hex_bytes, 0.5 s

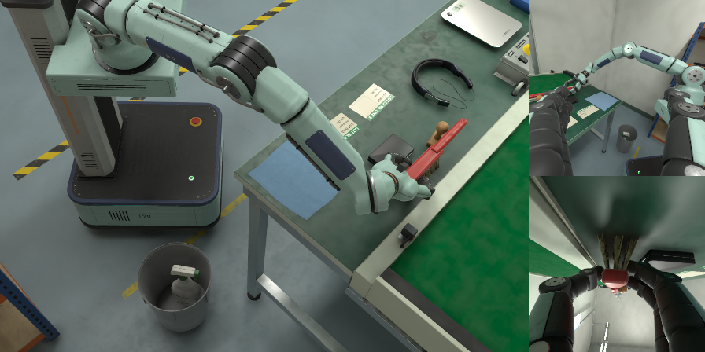R 409 1054 728, 58 58 57, -71 2 70, 30, tips 0 -31 177, 15 17 178, -15 26 178. L 173 780 1252, -20 7 -98, -95 -25 18, 152, tips 0 92 177, 15 -91 178, -15 -91 178. Camera 1848, 3 83 56, 100 -4 0

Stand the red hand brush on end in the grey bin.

800800800800800800F938009747748006F17908006B2783800800800800800800000800800800800800800800800800
